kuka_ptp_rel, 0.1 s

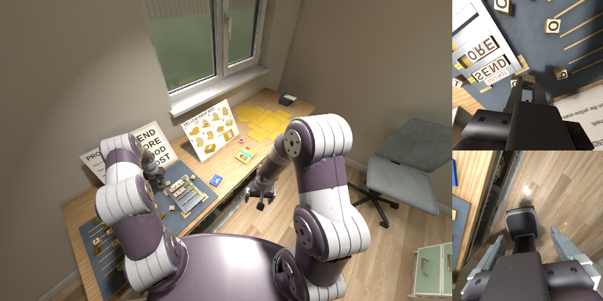R joints -15 21 16 130 0 14 15, 329 -117 179, 0 0 -100, 0 -100 0, 94. L joints 32 41 35 73 0 31 160, 430 418 88, 0 0 -100, -19 98 0, 24. Torso joints 760. Base. Camera 20 8 854, 67 5 -74, 8 -100 0

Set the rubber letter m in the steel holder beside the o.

L: PTP_REL {A1 -3.10, A2 -1.70, A3 1.09, A4 2.03, A5 -0.27, A6 -1.54, A7 -4.89}
L: GRIP(11.9)
